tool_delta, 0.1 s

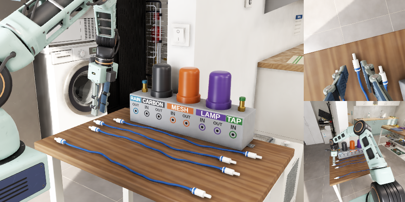R -201 381 1152, -16 98 11, 58 0 82, 32. Base. Camera 1209, 0 29 96, 100 0 0

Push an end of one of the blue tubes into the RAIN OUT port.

R492502520500500501500
